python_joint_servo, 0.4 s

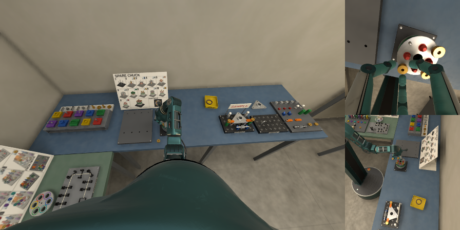R joints -8 28 81 39 -97 109, 529 130 116, 0 -1 -100, -5 -100 1, 35, tips 0 -26 153, 22 13 152, -23 13 152. Torso joints 812. Base. Head 8 54. Camera 102 10 837, 58 8 -81, 14 -99 0
arm.servo_j([-0.136, 0.480, 1.405, 0.683, -1.694, 1.909])
arm.gripper.move(0.035)
arm.move_thumb(0.000, -0.026, 0.153)
arm.move_index(0.022, 0.013, 0.152)
arm.move_middle(-0.023, 0.013, 0.152)
torso.move(0.812)
base.move(0.000, 0.000, 0.000)
head.move(0.139, 0.951)

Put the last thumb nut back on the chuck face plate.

arm.servo_j([-0.182, 0.391, 1.659, 0.702, -1.807, 2.027])
arm.move_index(0.022, 0.012, 0.152)
head.move(0.138, 0.951)
